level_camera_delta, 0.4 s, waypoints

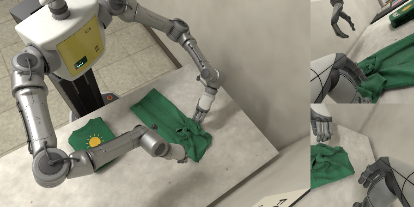R 112 1001 260, -8 100 0, 100 8 -1, 42, tips 14 22 134, 25 80 135, 7 80 135, -11 80 132. L 266 1100 508, -9 97 -21, 40 22 89, 38, tips 14 -24 134, 25 -77 136, 7 -78 135, -12 -78 131. Base. Camera 1165, 3 89 46, 100 -3 0

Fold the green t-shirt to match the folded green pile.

R500500500500500500501t500500500i500500500m500500500r500500500 L505542489490476503499t500500500i500500500m500500500r500500500 B500500500
